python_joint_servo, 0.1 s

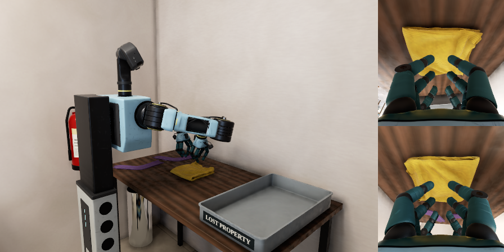R joints 75 37 -87 104 79 -72 -114, 463 -54 112, 7 26 -96, -100 0 -7, 25, tips 18 -20 131, 19 21 131, -19 20 131, -19 -20 131. L joints 74 37 -86 104 -102 72 66, 460 50 110, 7 -26 -96, 100 0 7, 23, tips 18 20 131, 19 -20 131, -19 -20 131, -19 20 131. Torso joints 737. Base. Camera -483 -1104 562, 63 75 -18, 77 -64 0
right.servo_j([1.310, 0.647, -1.513, 1.811, 1.382, -1.254, -1.993])
right.gripper.move(0.025)
right.move_thumb(0.018, -0.020, 0.131)
right.move_index(0.019, 0.021, 0.131)
right.move_middle(-0.019, 0.020, 0.131)
right.move_ring(-0.019, -0.020, 0.131)
left.servo_j([1.294, 0.640, -1.503, 1.816, -1.773, 1.256, 1.161])
left.gripper.move(0.023)
left.move_thumb(0.018, 0.020, 0.131)
left.move_index(0.019, -0.020, 0.131)
left.move_middle(-0.019, -0.020, 0.131)
left.move_ring(-0.019, 0.020, 0.131)
torso.move(0.737)
base.move(0.000, 0.000, 0.000)

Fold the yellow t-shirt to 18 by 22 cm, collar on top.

right.servo_j([1.308, 0.653, -1.515, 1.829, 1.377, -1.254, -1.980])
right.gripper.move(0.026)
right.move_thumb(0.018, -0.021, 0.131)
right.move_middle(-0.019, 0.022, 0.131)
right.move_ring(-0.019, -0.022, 0.131)
left.servo_j([1.294, 0.648, -1.507, 1.833, -1.777, 1.254, 1.171])
left.gripper.move(0.027)
left.move_thumb(0.018, 0.022, 0.131)
left.move_index(0.019, -0.022, 0.131)
left.move_middle(-0.019, -0.022, 0.131)
left.move_ring(-0.019, 0.021, 0.131)
